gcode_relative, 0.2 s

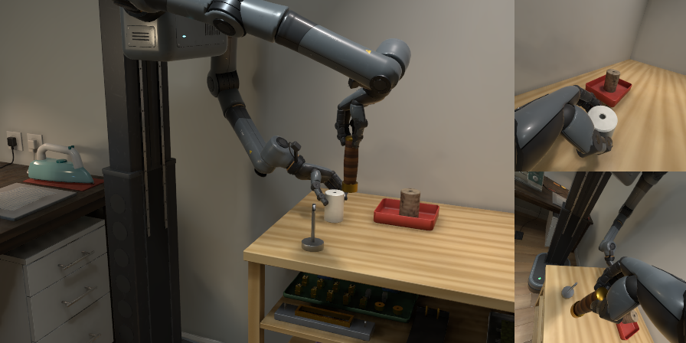R 582 -38 305, -1 0 -100, -83 56 0, 20, tips 16 30 123, 25 64 125, 6 68 124, -14 61 121. L 439 208 66, 62 -32 -72, -46 -89 1, 48, tips 16 -17 123, 27 -80 125, 6 -82 125, -15 -76 121. Base. Camera 1063 -1261 601, -50 82 -28, 86 52 0

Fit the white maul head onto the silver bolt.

T1 G91 G1 X0.0 Y0.0 Z0.0 A0.0 B0.0 C0.0 S4.7
T2 G91 G1 X0.2 Y-0.2 Z18.5 A0.0 B0.0 C0.0 S32.8
T2 M100 (thumb) 0.1 -3.7 -1.7
T2 M100 (index) 0.0 5.0 -1.6
T2 M100 (middle) 0.0 4.5 -0.8
T2 M100 (ring) 0.4 2.5 0.0
